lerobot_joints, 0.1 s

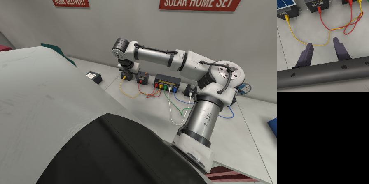R joints 0 111 -79 110 88 -93 89, 558 413 199, 40 16 -90, 37 -93 0, 50. Torso joints 604. Base. Camera 229 55 548, 51 48 -71, 69 -73 0
{"j1.pos": 0.3, "j2.pos": 110.5, "j3.pos": -78.7, "j4.pos": 109.8, "j5.pos": 87.7, "j6.pos": -92.9, "j7.pos": 89.4, "grip.pos": 45, "t1.pos": 604.0, "forward.pos": 0.0, "left.pos": 0.0, "turn_left.pos": 0.0}

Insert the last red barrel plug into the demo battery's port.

{"j1.pos": 0.3, "j2.pos": 110.7, "j3.pos": -78.2, "j4.pos": 110.0, "j5.pos": 88.3, "j6.pos": -93.4, "j7.pos": 89.7, "grip.pos": 45, "t1.pos": 603.9, "forward.pos": 0.0, "left.pos": 0.0, "turn_left.pos": 0.0}
